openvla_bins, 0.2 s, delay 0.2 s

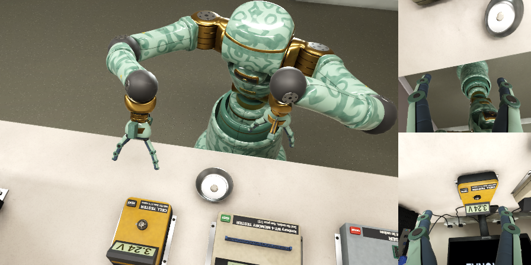R -142 65 739, -14 94 32, 97 19 -15, 83, tips 0 -49 96, 0 50 97. L 164 9 754, 0 56 83, -91 -35 24, 83, tips 0 50 96, 0 -49 97. Camera 1576, 0 -57 -82

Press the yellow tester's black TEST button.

128 128 128 128 128 128 255 128 128 128 128 128 128 128 128 128 128 128 128 255 128 128 128 128 128 128
